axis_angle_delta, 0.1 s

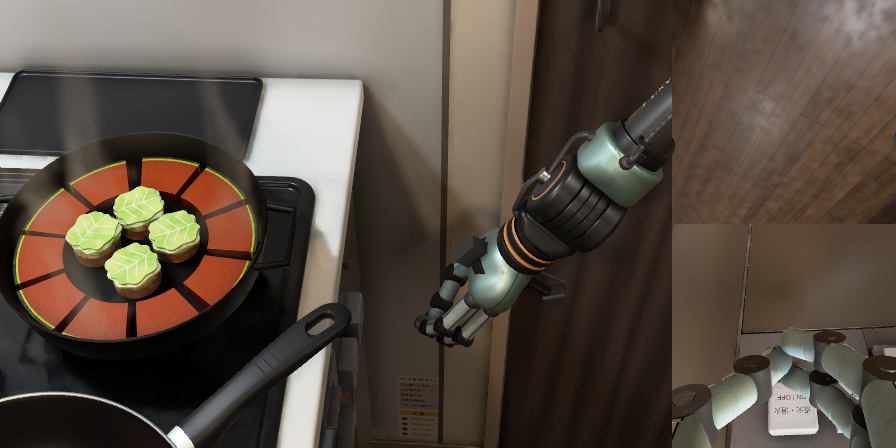R 207 -459 694, 50 -26 -83, 45 89 0, 0, tips 0 -4 145, 12 6 146, -12 4 147. L 140 316 555, 10 9 -99, -99 4 -9, 126, tips 0 75 145, 12 -74 147, -12 -74 147. Base. Camera 496 163 1639, -19 -63 -75, -93 36 -7

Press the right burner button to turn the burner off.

right position: -0.8 0.3 0.6; gripper: 0.6; thumb: 0.0 -0.8 0.1; index: 0.0 0.5 0.1; middle: 0.0 0.7 0.0
left position: 0.0 0.0 0.0
